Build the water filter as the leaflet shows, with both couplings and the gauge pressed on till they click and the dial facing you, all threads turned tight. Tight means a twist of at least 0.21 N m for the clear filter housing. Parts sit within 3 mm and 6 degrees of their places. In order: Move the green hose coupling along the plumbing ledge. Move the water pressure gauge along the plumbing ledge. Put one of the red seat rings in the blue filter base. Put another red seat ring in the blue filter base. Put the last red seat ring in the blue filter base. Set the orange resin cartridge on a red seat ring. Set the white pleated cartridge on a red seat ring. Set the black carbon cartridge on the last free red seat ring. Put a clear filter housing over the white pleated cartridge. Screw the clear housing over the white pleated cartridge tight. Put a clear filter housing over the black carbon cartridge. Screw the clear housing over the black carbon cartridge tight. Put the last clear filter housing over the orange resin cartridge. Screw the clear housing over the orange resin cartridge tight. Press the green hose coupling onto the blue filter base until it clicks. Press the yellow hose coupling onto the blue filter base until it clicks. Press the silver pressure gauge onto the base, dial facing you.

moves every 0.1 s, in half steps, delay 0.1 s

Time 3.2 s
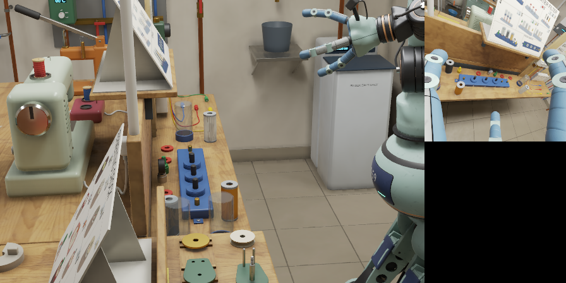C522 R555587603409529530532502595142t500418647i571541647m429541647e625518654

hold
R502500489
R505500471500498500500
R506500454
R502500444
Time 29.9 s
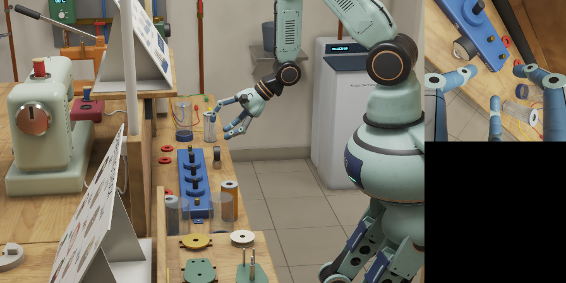C522 R506670694426568496465466587060t500462647i533519646m467519646e559541687

Rt500532502i492498507m507496507
Rt500552495i486496508m512492508
Rt500559482i482493505m517490506
Ri487495503m511493503
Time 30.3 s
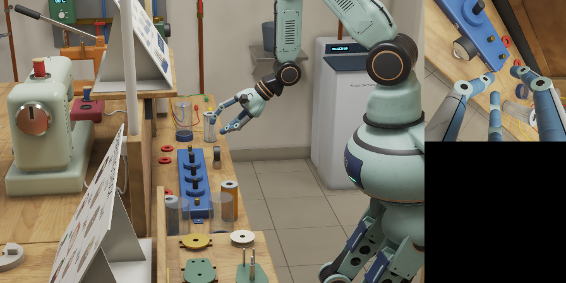C522 R506670694426568496465466587028t500511644i522516655m476513655e559541687

hold
Rt500505496i495498500m504497500
Rt500496503i495497496m505497497
Rt500490507i495495485m507496485
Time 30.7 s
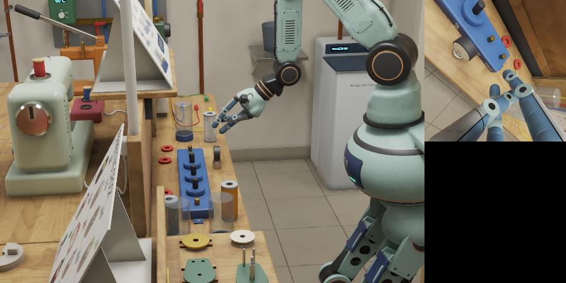C522 R506670694426568497465466587024t500529634i511511653m486507654e559541687

Rt500477513i499495467m503499467
Rt500473512i507500460m498502459
Rt500481508i509503468m492505470
Rt500486506m497505483
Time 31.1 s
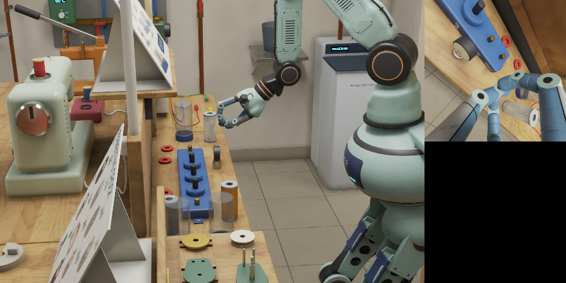C522 R506670694426568497465466587009t500505645i515508612m486507613e559541687

Rt500492503i503503496m497503492
Rt500496501i501501498
R498500501503498501500
R489500502513488499500
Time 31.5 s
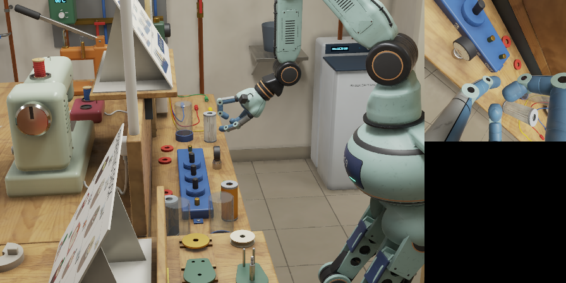C522 R505670694426567497464465587009t500500647i516510609m484509609e559541687

R478500502527476497500
R470500505537468498500
R468502509542464495500
R470502512543462494500
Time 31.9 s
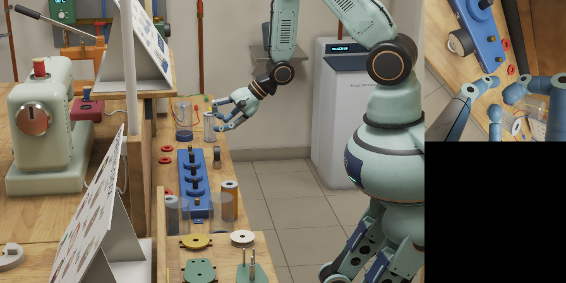C522 R499670696429570498443445561009t500500647i516510608m484509609e558541685

R471500514542462495500
R474502514541464493500
R474502514542464492500
R474500514542462492500
